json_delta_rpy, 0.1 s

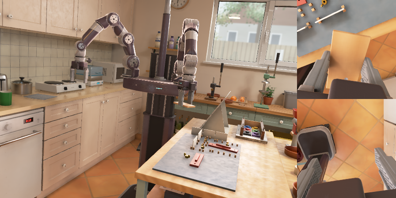R 322 -433 263, 0 0 -100, 0 -100 0, 94. L 405 308 242, 0 0 -100, 82 -57 0, 54. Base. Camera 1732 587 486, -92 -34 -18, -36 93 10

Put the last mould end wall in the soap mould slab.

{"right": {"position": {"x": 2.7, "y": 3.2, "z": -1.4}, "rotation": {"roll": 0.1, "pitch": 0.1, "yaw": 1.5}}, "left": {"grip": 0.47}}
